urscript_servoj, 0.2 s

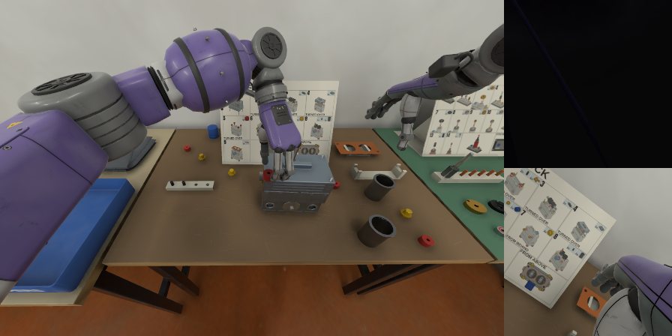R joints 139 73 -95 109 77 -71 39, 536 -319 1043, 0 0 -100, 100 0 0, 96, tips 15 -20 119, 21 113 120, 4 114 121, -12 115 117. L joints 121 8 -83 68 126 -101 -90, 454 -45 994, -2 3 -100, 91 41 0, 40, tips 16 -18 124, 24 -73 126, 6 -73 125, -10 -41 62. Torso joints 382. Base. Head 0 45. Camera 183 0 1264, 71 0 -71, 0 -100 0
servoj([2.4187, 1.2662, -1.6511, 1.9068, 1.3449, -1.2468, 0.6836]) # right
rq_move(0) # right
set_thumb([0.015, -0.020, 0.119]) # right
set_index([0.021, 0.113, 0.120]) # right
set_middle([0.004, 0.114, 0.121]) # right
set_ring([-0.012, 0.115, 0.117]) # right
servoj([2.1089, 0.1447, -1.4444, 1.1800, 2.1906, -1.7695, -1.5652]) # left
rq_move(150) # left
set_thumb([0.016, -0.018, 0.124]) # left
set_index([0.024, -0.073, 0.126]) # left
set_middle([0.006, -0.073, 0.125]) # left
set_ring([-0.010, -0.041, 0.062]) # left
set_torso([0.382])
set_base([0.000, 0.000, 0.0000])
set_head([0.0000, 0.7847])

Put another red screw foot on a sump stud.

set_thumb([0.015, -0.019, 0.119]) # right
set_index([0.021, 0.113, 0.119]) # right
set_middle([0.004, 0.113, 0.121]) # right
servoj([2.1242, 0.1397, -1.4306, 1.1705, 2.1995, -1.7891, -1.5542]) # left
rq_move(152) # left
set_thumb([0.015, -0.020, 0.125]) # left
set_ring([-0.010, -0.040, 0.065]) # left
set_head([0.0000, 0.7830])
